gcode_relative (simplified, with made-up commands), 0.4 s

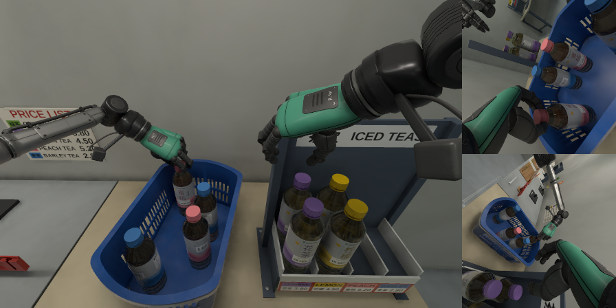R 426 -104 388, 40 -11 -91, 27 96 0, 45, tips 15 17 124, 24 77 125, 7 77 126, -10 40 66, -22 39 59. L 623 155 212, 40 -18 -90, 42 91 0, 24, tips 16 -29 124, 23 -67 125, 6 -68 125, -10 -40 60, -21 -39 55. Base. Head 0 28. Camera 148 0 590, 82 0 -58, 0 -100 0

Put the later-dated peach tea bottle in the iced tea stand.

T2 G91 G1 X0.1 Y-0.1 Z12.6 A0.0 B0.0 C0.0 S9.0
T2 M100 (ring) 0.1 -0.8 -2.5
T2 M100 (little) -0.2 -1.1 -1.9
